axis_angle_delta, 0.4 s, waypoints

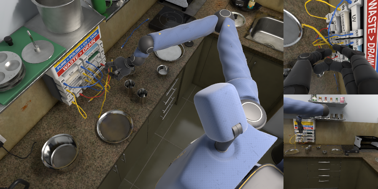R 817 -92 357, 60 32 -73, 77 0 63, 0, tips 0 -7 170, 15 14 177, -15 -26 119. Base. Camera 9 381 1502, 41 -37 -83, -67 -75 0

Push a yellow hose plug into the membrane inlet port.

position: -2.3 11.0 7.0; rotation: 0.74 -0.55 0.39 27.4; thumb: 0.0 2.0 -1.4; index: 0.0 -2.2 -1.0; middle: 0.0 0.0 0.0
base: 0.0 0.0 0.0
